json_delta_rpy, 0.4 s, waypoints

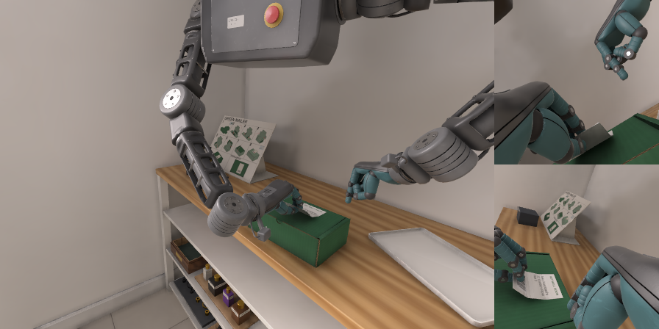R -6 -260 938, 2 35 -94, 74 62 25, 0, tips 21 44 80, 17 48 125, 7 44 74, -10 41 66. L -40 -134 890, 75 -19 -64, -63 12 -77, 0, tips 15 -42 123, 23 -52 125, 6 -52 124, -10 -43 55. Base. Camera -604 -367 1185, 78 55 -29, 58 -81 3

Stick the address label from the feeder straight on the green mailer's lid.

{"right": {"position": {"x": -0.1, "y": -0.2, "z": 0.1}, "thumb": {"thumb_x": -0.1, "thumb_y": -0.1, "thumb_z": -0.1}, "index": {"index_x": -0.1, "index_y": -0.7, "index_z": -0.6}, "middle": {"middle_x": 0.0, "middle_y": 0.0, "middle_z": -0.1}, "ring": {"ring_x": 0.0, "ring_y": 0.0, "ring_z": -0.1}}, "left": {"position": {"x": -2.8, "y": 0.1, "z": -7.5}, "rotation": {"roll": 0.0, "pitch": 0.1, "yaw": 0.0}, "thumb": {"thumb_x": 2.1, "thumb_y": -17.1, "thumb_z": -7.0}, "index": {"index_x": -2.7, "index_y": 10.4, "index_z": -4.6}, "middle": {"middle_x": 0.0, "middle_y": 7.0, "middle_z": -3.0}, "ring": {"ring_x": 0.0, "ring_y": 0.0, "ring_z": -0.1}}, "base": {"forward": 0.1, "left": 0.2, "turn_left": 0.0}}
